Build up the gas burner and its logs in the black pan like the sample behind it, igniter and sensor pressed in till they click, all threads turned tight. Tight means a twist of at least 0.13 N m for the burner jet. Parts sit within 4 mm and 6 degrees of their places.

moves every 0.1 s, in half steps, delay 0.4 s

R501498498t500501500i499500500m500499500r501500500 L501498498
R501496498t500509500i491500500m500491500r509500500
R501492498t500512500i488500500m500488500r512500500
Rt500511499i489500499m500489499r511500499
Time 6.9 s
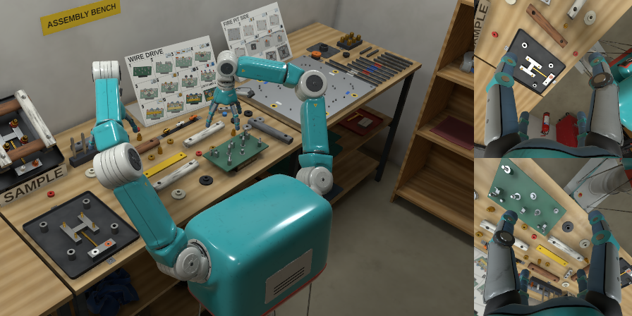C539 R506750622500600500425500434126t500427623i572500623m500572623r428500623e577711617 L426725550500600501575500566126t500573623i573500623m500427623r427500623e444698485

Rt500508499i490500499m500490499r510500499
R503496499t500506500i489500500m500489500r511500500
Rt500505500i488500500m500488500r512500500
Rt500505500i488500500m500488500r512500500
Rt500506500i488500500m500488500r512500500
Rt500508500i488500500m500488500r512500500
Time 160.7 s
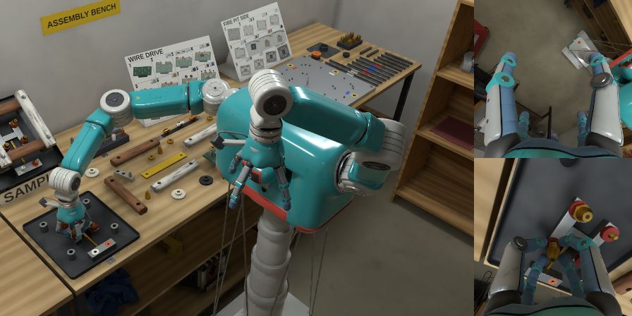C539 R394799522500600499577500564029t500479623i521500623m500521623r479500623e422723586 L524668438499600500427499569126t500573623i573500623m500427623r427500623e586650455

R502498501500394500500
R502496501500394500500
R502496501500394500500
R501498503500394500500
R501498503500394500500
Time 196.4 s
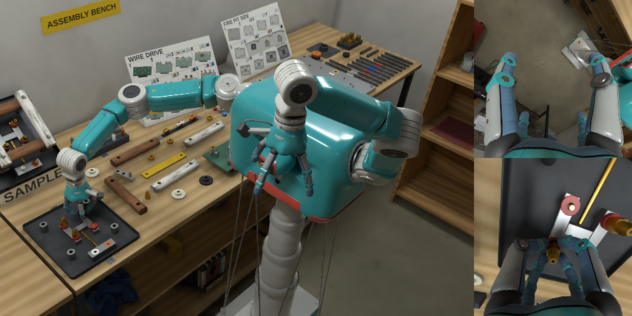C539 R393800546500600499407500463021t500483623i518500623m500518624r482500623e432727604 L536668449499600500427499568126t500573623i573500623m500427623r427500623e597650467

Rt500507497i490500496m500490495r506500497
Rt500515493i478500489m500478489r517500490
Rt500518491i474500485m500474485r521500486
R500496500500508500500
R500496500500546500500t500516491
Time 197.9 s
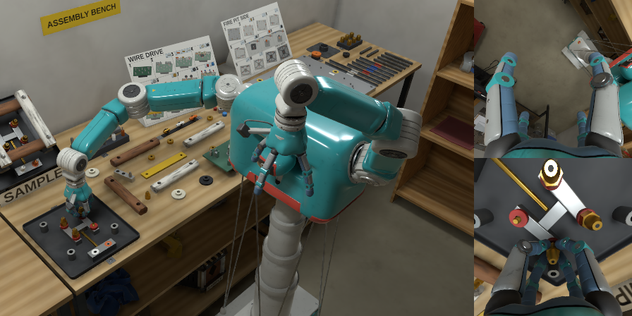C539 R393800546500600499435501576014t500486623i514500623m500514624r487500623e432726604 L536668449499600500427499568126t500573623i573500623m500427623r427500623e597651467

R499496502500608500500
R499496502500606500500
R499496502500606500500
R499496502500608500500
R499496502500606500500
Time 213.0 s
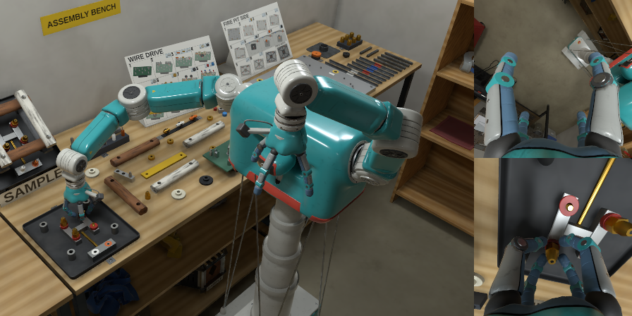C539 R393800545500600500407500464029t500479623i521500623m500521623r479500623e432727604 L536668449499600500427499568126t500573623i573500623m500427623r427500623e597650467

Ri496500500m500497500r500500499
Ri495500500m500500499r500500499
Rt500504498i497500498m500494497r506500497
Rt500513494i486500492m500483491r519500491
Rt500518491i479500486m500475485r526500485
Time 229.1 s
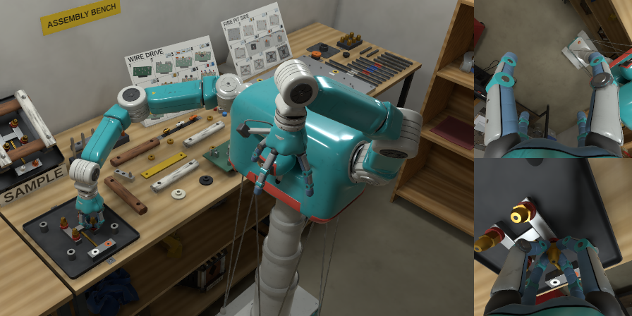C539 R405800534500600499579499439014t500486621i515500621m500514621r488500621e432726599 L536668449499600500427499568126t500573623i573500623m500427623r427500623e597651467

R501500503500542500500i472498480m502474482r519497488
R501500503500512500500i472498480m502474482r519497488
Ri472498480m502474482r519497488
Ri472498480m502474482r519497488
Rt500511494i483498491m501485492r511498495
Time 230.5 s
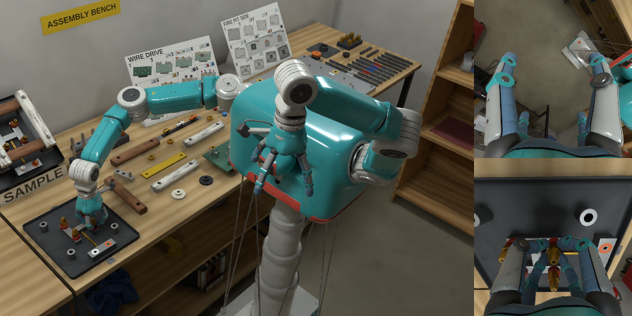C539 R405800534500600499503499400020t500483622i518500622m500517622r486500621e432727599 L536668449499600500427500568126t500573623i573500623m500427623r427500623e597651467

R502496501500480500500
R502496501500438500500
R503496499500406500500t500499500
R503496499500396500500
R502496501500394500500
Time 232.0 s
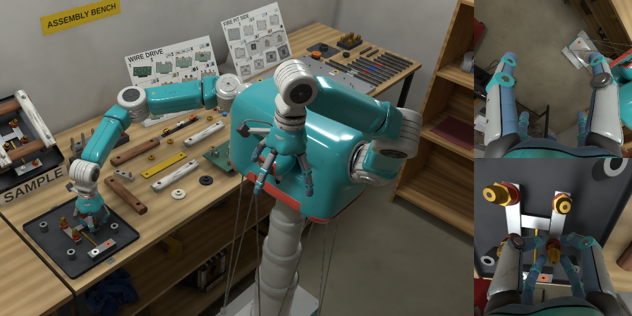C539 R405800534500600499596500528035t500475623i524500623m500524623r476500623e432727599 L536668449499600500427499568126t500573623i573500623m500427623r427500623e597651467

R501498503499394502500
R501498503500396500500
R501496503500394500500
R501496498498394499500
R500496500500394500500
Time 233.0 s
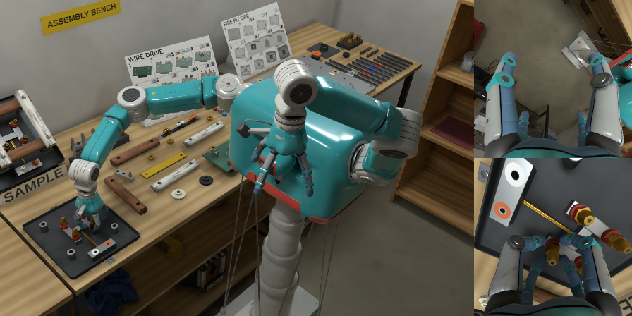C539 R405800534500600500433500575035t500475623i524500623m500524623r476500623e432726599 L536668449499600500427499568126t500573623i573500623m500427623r427500623e597651467

R502498501500394500500
R502496501500416500500
R501496503500456500500
hold
hold
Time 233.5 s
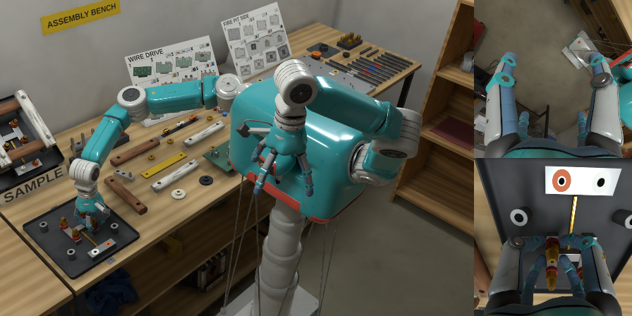C539 R405800534500600499401500483035t500475623i524500623m500524623r476500623e432726599 L536668449499600500427499568126t500573623i573500623m500427623r427500623e597651467

Rt500503500i497500500m500498500r503500500
Rt500504500i495500500m500496500r504500500
Rt500504500i495500500r504500500
Rt500504500i495500500m500496500r505500500
Rt500504500i495500500m500496500r504500500
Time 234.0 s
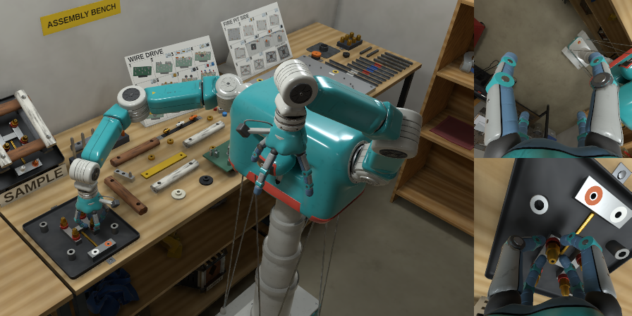C539 R405800534500600499415500447035t500476623i524500623m500524623r476500623e432726599 L536668449499600500427499568126t500573623i573500623m500427623r427500623e597651467

Rt500504500i495500500m500496500r505500500
Rt500504500i495500500m500496500r505500500
Rt500504500i495500500m500496500r505500500
Rt500499500i499500500m500496500r505500500
R500498500t500503498i494500497m500496498r505500497
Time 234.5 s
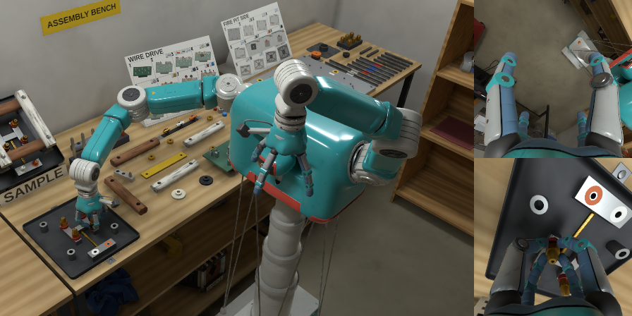C539 R405800534500600499415500447023t500482623i517500623m500518623r482500623e432726599 L536668449499600500427499568126t500573623i573500623m500427623r427500623e597651467

Rt500512494i482500490m500484491r517500490
Rt500520489i472500481m500475483r526500482
R502496501500506500500t500522487i469500478m500472480r530500479
R500496500500540500500i470500478
R500496500500582500500e501494498
R502496501500602500500m500473481
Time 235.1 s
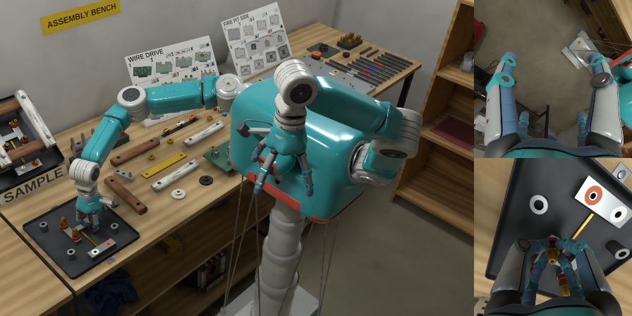C539 R405800534500600500415500447017t500484623i514500623m500514623r486500623e432726599 L536668449499600500427500568126t500573623i573500623m500427623r427500623e597651467

R500496500500606500500t500520487
R502496501499606502500
R502496501499606502500
R500496500500604500500
R500496500500604500500
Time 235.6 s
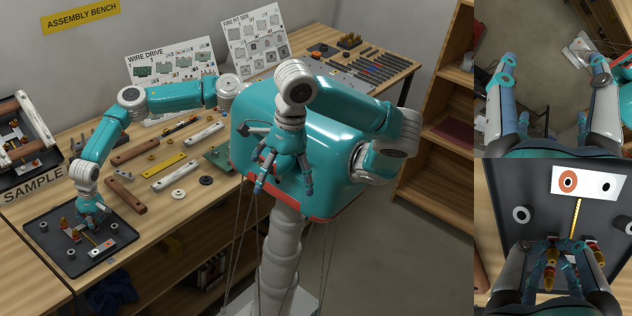C539 R405800534500600500400500496014t500486622i513500623m500513622r486500622e432726599 L536668449499600500427500568126t500573623i573500623m500427623r427500623e597650467

R501496498500606500500
R501496498500606500500
R501496498499606502500
R501496498499606502500
R501496498500606500500
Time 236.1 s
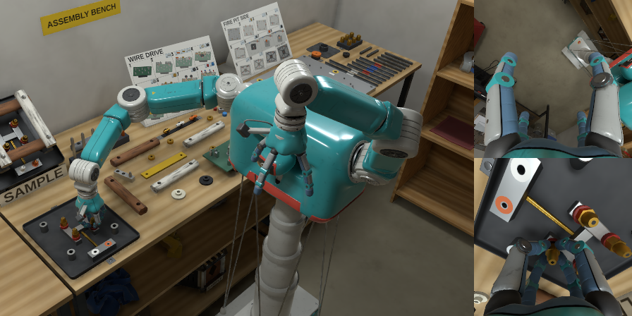C539 R405800534500600500443501582014t500486622i513500623m500513622r486500622e432726599 L536668449499600500427499568126t500573623i573500623m500427623r427500623e597650467

R501496498500606500500
R501496498500606500500
R501496498500606500500e500494496
R501496498499604502500
R500496500499604502500
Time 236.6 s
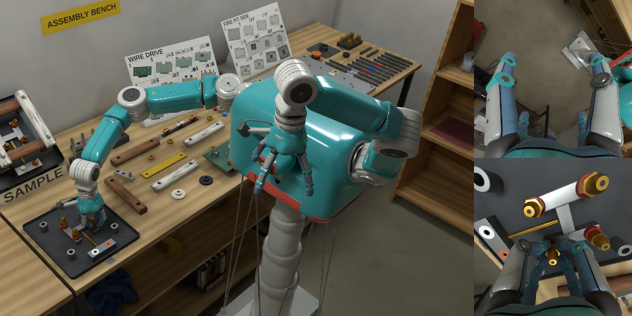C539 R405800534500600500539500592014t500486622i513500623m500514622r486500622e432727599 L536668449499600500427500568126t500573623i573500623m500427623r427500623e597650467

R500496500500606500500
R500496500500608500500
R500496500500608500500
R500496500500606500500
R500496500500606500500
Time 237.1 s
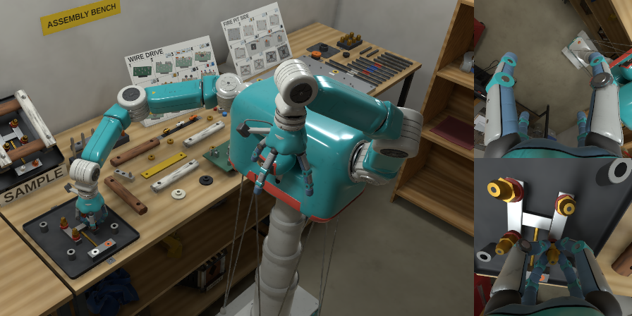C539 R405800534500600499599500517014t500486622i513500623m500514622r487500622e432726599 L536668449499600500427499568126t500573623i573500623m500427623r427500623e597650467

R500496500500606500500
R500496500500604500500
R500496500500602500500
R500496500500568500500
hold
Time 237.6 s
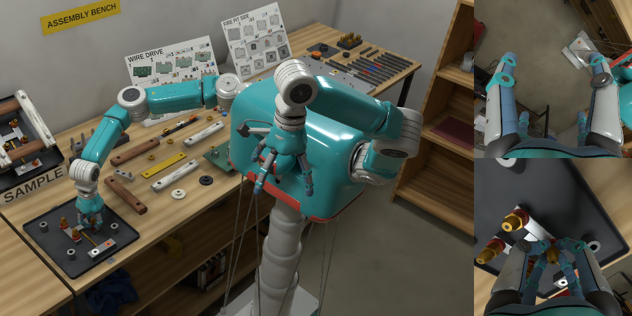C539 R405800534500600499566499425014t500486622i513500623m500513622r487500622e432726599 L536668449499600500427499568126t500573623i573500623m500427623r427500623e598650467

hold
R500496500499500502500
hold
hold
hold
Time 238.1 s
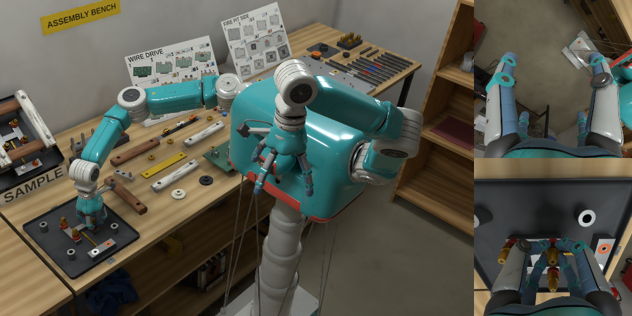C539 R405800534501600499503499400014t500486622i513500623m500513622r487500622e432727599 L536668449499600500427499568126t500573623i573500623m500427623r427500623e597650467

Rt500512494i482499490m500484491r517499490
Rt500501499i498500499m500498499r502500499
Rt500499500i501500500m500501500r499500500
Rt500498500i502500500m500502500r498500500
Rt500497500i503500500m500503500r497500500
Rt500495500i507500500m500505500r494500500
Rt500495500i507500499m500506500r494500500
Rt500497500
Ri502500500m500503501
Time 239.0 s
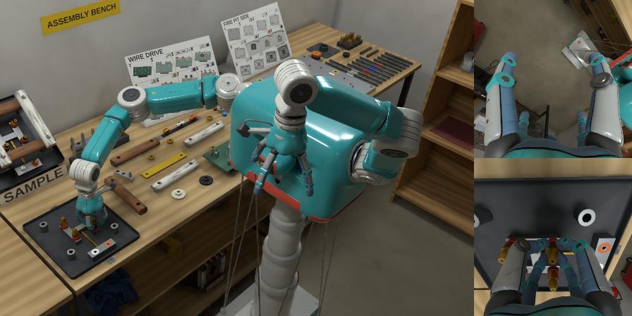C539 R405800534500600499503499400019t500483623i516500624m500515622r484500623e432727599 L536668449499600500427499568126t500573623i573500623m500427623r427500623e597650467

hold
R502498501500480500500
R502498501500438500500
R501496503500406500500
R501496503500396500500
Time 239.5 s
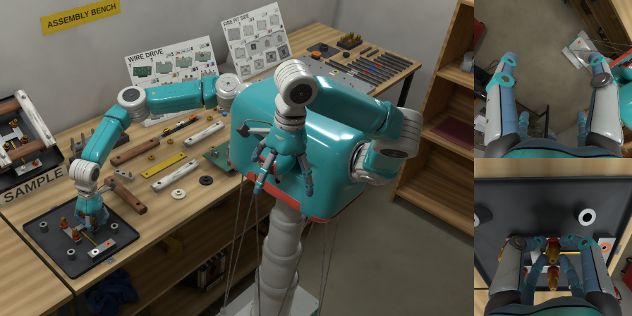C539 R405800534500600499503499400030t500478623i523500623m500521622r478500623e432727599 L536668449499600500427499568126t500573623i573500623m500427623r427500623e597650467

R502496501500394500500
R502498501500394500500
R502498501500394500500
R501498503500394500500
R499496502500394500500
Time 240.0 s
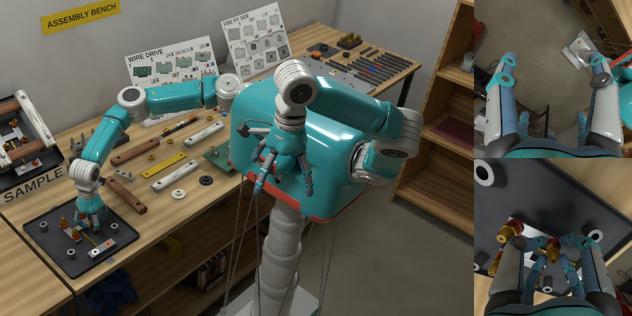C539 R405800534500600499560499420031t500478623i522500623m500522623r478500623e432727599 L536668449499600500427499568126t500573623i573500623m500427623r427500623e597650467

R500496500500396500500
R502496501500396500500
R502498501500394500500
R502498501500394500500
R502496501498394499500
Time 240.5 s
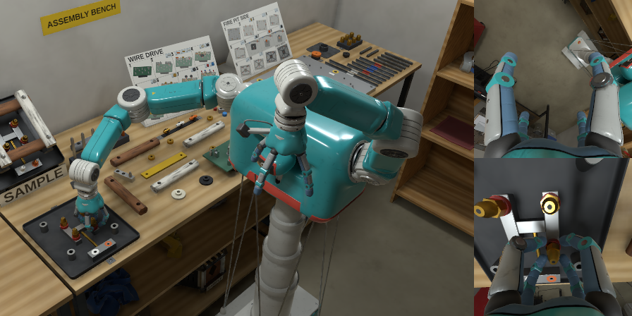C539 R405800534500600500600500508031t500478623i522500623m500522623r478500623e432727599 L536668449499600500427499568126t500573623i573500623m500427623r427500623e597650467

R501496503498394499500
R501498503500394500500
R500498500499394502500
R500496500500394500500
R501496503500394500500
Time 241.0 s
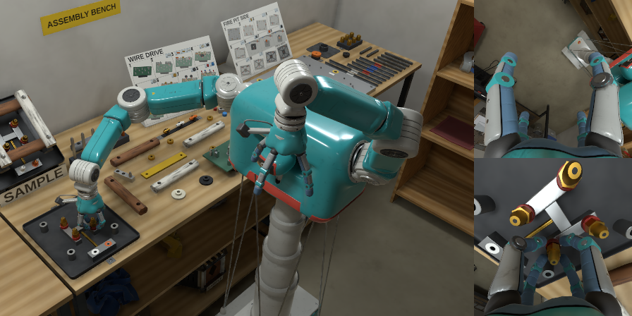C539 R405800534501600500546500589031t500478623i522500623m500522623r478500623e432727599 L536668449499600500427499568126t500573623i573500623m500427623r427500623e597650467

R502496501498396499500
R501498503500396500500
R501498503500394500500
R502496501500394500500
R502496501500394500500
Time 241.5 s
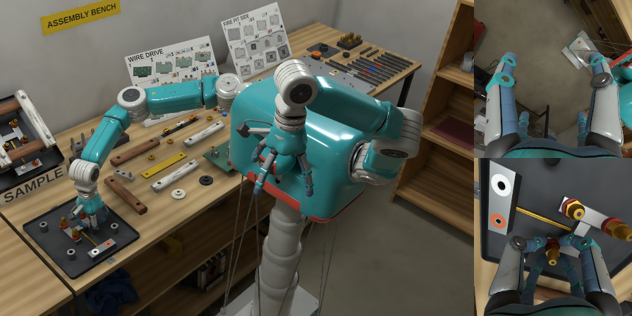C539 R405800534500600500450500586031t500478623i522500623m500522623r478500623e432727599 L536668449499600500427499568126t500573623i573500623m500427623r427500623e597650467

R502498501500394500500
R500498500500394500500
R500498500500416500500
R502496501500456500500
hold
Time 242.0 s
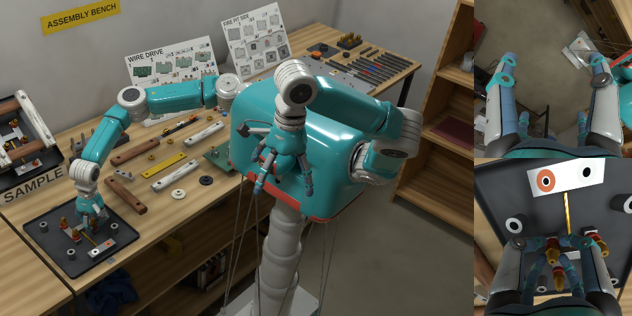C539 R405800534500600499400500504031t500478623i522500623m500522623r478500623e432726599 L536668449499600500427499568126t500573623i573500623m500427623r427500623e597650467

R501496503
hold
Rt500504500i495500500m500495500r504500500
hold
Rt500504500i495500500m500494500r504500500
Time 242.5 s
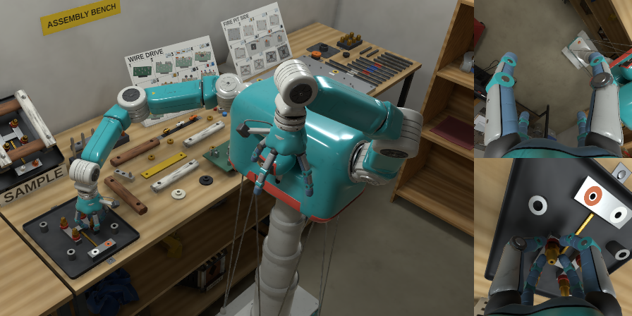C539 R405800534500600499415500447031t500478623i522500623m500522623r478500623e432726599 L536668449499600500427499568126t500573623i573500623m500427623r427500623e597650467

Rt500504500i495500500m500494500r505500500
Rt500504500i495500500m500494500
Rt500504500i495500500m500494500r505500500
Rt500499500i494500500m500499499r505500500
Rt500504498i494500497m500493496r506500497
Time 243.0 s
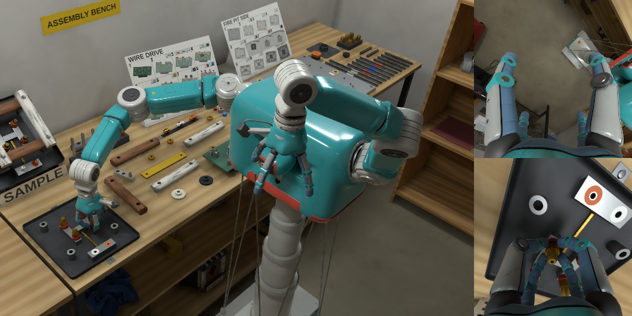C539 R405800534500600499415500447022t500482623i518500623m500517623r482500623e432726599 L536668449499600500427499568126t500573623i573500623m500427623r427500623e597650467

Rt500513493i482500489m500481488r517500490
Rt500521488i473500480m500471480r527500481
R502496501500520500500t500522487i470500478m500469478r529500479
R502496501500562500500t500521487
R502496501500594500500i471500479
R502496501500604500500e499494497
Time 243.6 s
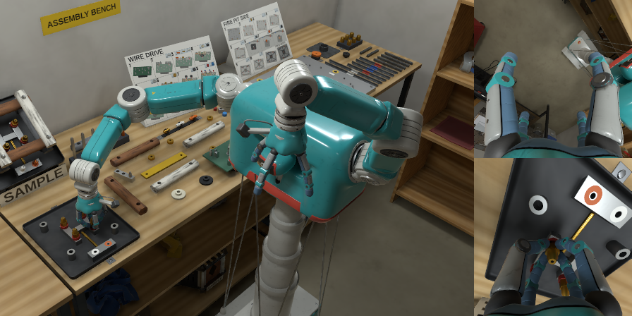C539 R405800534500600500415500448016t500484623i513500623m500514623r485500623e432726599 L536668449499600500427499568126t500573623i573500623m500427623r427500623e597650467

R502496501500606500500
R502496501499606502500
R502496501499606502500
R502496501500606500500
R503496499500606500500
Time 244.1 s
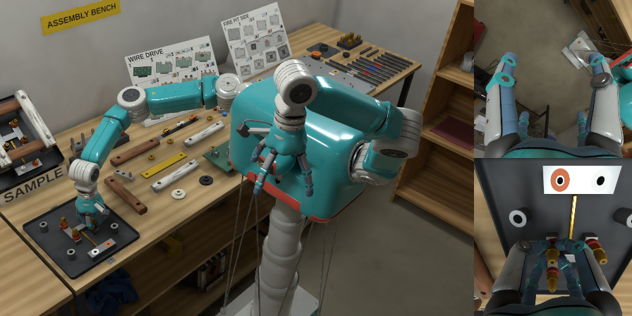C539 R405800534500600500400500506014t500486622i513500623m500513623r486500622e432726599 L536668449499600500427500568126t500573623i573500623m500427623r427500623e597650467

R503496499500606500500
R503496499500606500500
R501496498500606500500
R501496498499606502500
R501496498499606502500
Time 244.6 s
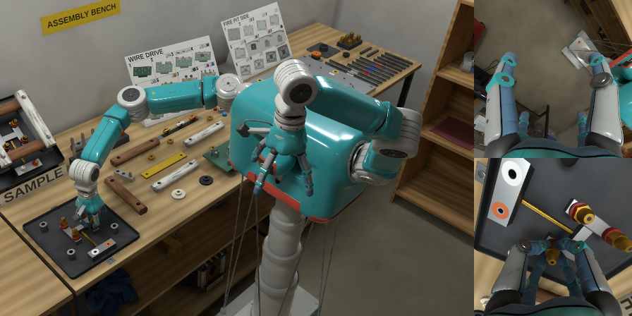C539 R405800534500600500451500587014t500486622i513500623m500513623r486500622e432726599 L536668449499600500427500568126t500573623i573500623m500427623r427500623e597650467

R501496498500606500500
R501496498500606500500
R501496498499606502500
R501496498499606502500
R499496497500606500500
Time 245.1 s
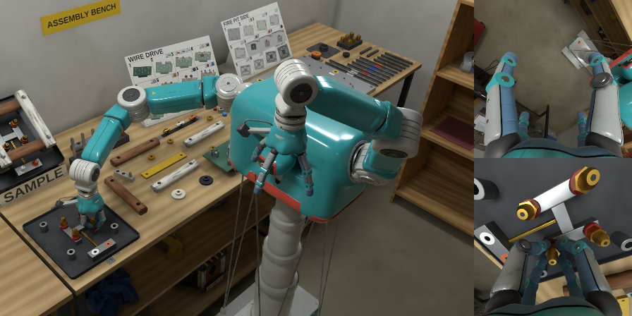C539 R405800534500600500548500588014t500486622i513500623m500513623r486500622e432727599 L536668449499600500427500568126t500573623i573500623m500427623r427500623e597650467

R499496497500606500500e501494498
R498496499499606502500
R498496499499606502500
R498496499500606500500
R498496499500606500500
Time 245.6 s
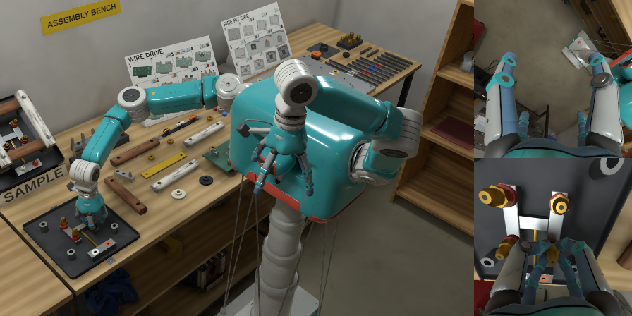C539 R405800534500600500600500506014t500486622i513500623m500513623r486500622e432727599 L536668449499600500427500568126t500573623i573500623m500427623r427500623e597650467

R498496499500606500500
R500496500499606502500i471500478m500471480
R500496500499586502500
R500496500500544500500
hold
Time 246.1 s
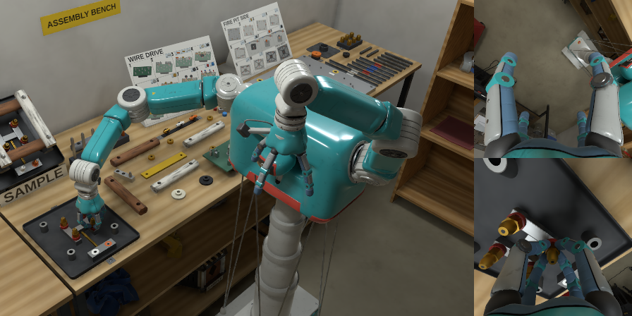C539 R405800534501600500558499419014t500485622i513500623m500513623r486500622e432727599 L536668449499600500427499568126t500573623i573500623m500427623r427500623e597651467

hold
Rt500517490i475500483m500476485r523500485
Rt500507497i490500495m500490496r510500496
Rt500499500i501500500m500501500r499500500
Rt500498500i502500500m500502500r498500500
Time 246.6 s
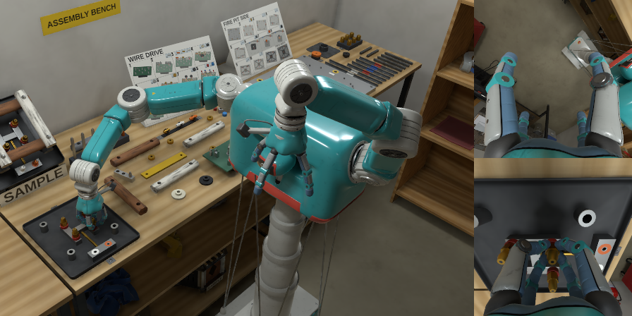C539 R405800534500600499503499400014t500485623i513500623m500513623r486500622e432727599 L536668449499600500427500568126t500573623i573500623m500427623r427500623e597651467

Rt500497499i503500499m500503499r497500499
Rt500497499i503500499m500504499r497500499
Rt500495500i507500500m500507500r495500500
R501498503t500497501i505500501r496500501
R501498503500496500500r497500501
R501498503500460500500
R501498503500418500500i501500500
R501498503500400500500r499500500
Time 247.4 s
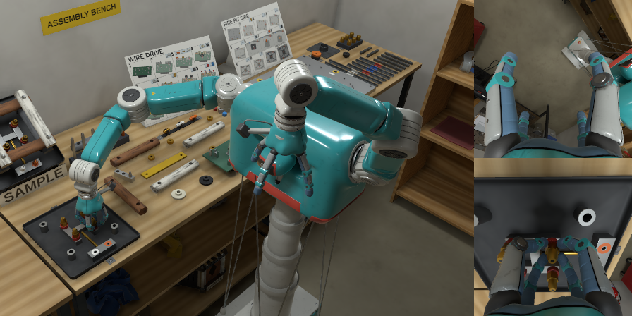C539 R405800534500600499503499400025t500480622i518500623m500518623r482500622e432727599 L536668449499600500427500568126t500573623i573500623m500427623r427500623e597651467

R502496501500396500500
R502496501500394500500
R500496500500394500500
R500498500500394500500
R502498501500394500500
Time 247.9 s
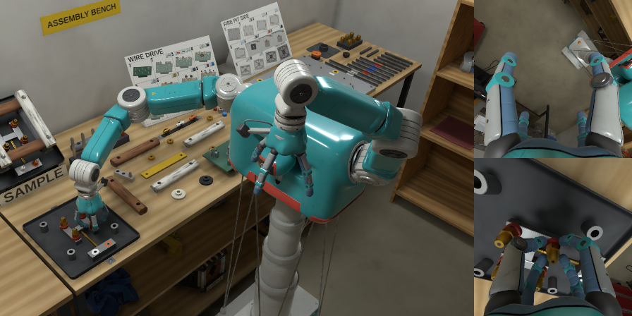C539 R405800534500600499551499414031t500478623i522500623m500522623r479500623e432727599 L536668449499600500427499568126t500573623i573500623m500427623r427500623e597651467

R501498503500394500500
R501496503498394499500
R501496503498394499500
R502496501500394500500
R502498501499394502500
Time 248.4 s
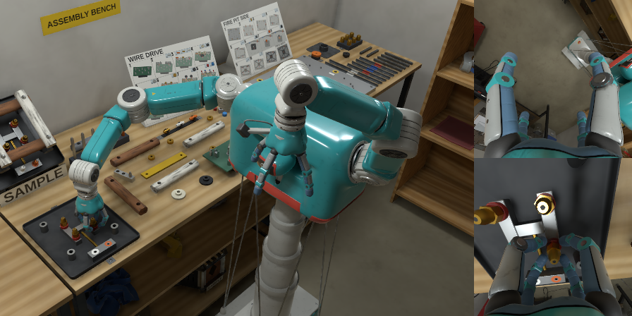C539 R405800534500600500600500498031t500478623i522500623m500522623r478500623e432727599 L536668449499600500427499568126t500573623i573500623m500427623r427500623e597651467

R500498500500394500500
R501498503500394500500
R502496501500392500500
R502496501500396500500
R502496501500394500500
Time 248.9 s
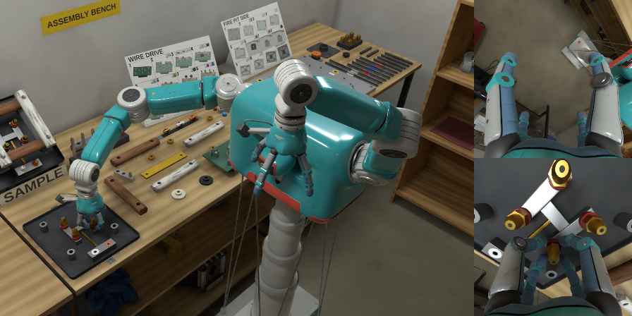C539 R405800534500600499555501583031t500478623i522500623m500522623r478500623e432727599 L536668449499600500427499568126t500573623i573500623m500427623r427500623e597651467

R502498501498394499500
R499498502498394499500
R499496502500396500500
R502496501500394500500
R502498501500394500500
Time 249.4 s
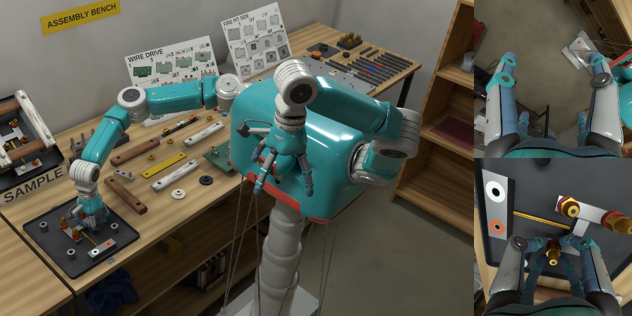C539 R405800534500600500459500591031t500478623i522500623m500522623r478500623e432727599 L536668449499600500427499568126t500573623i573500623m500427623r427500623e597651467

R502498501500396500500
R501496503500396500500
R502496501500400500500
R502496501500434500500
R500498500500474500500
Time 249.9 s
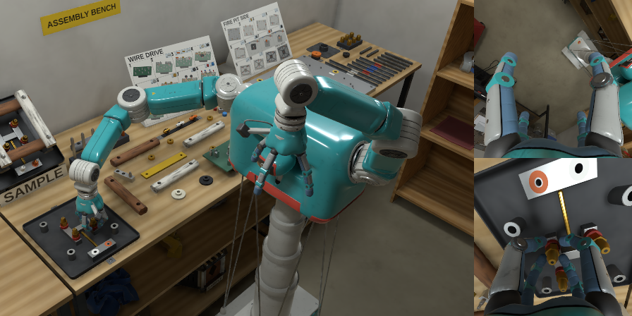C539 R405800534500600499401500514031t500478623i522500623m500522623r478500623e432727599 L536668449499600500427499568126t500573623i573500623m500427623r427500623e597651467

hold
hold
Rt500504500i496500500m500497500r503500500
Rt500506500i494500500m500495500r504500500
Rm500495500r504500500
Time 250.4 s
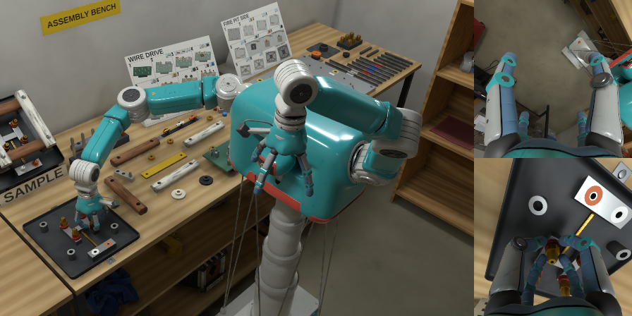C539 R405800534500600500415500447031t500478623i522500623m500522623r478500623e432727599 L536668449499600500427499568126t500573623i573500623m500427623r427500623e597651467

Rt500506500i494500500m500495500r504500500
Rt500500499i494500500m500495500r504500501
Rt500500499i494500500m500495500r505500500
Ri498500499m500494500r505500500
Rt500502499i497500498m500498499r502500499
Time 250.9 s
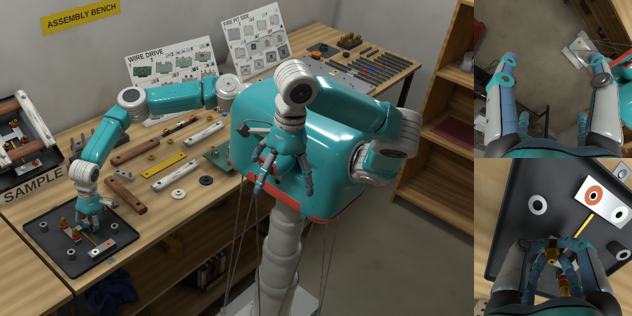C539 R405800534500600500415500447022t500483624i517500623m500518623r482500623e432727599 L536668449499600500427499568126t500573623i573500623m500427623r427500623e597651467

Rt500510496i486500492m500488493r513500493
Rt500518491i475500484m500477485r524500485
R502496501500504500500t500522486i468500476m500470477r531500477
R502496501500540500500i469500477m500471479r530500478e500492500
R502496501500582500500i469500477
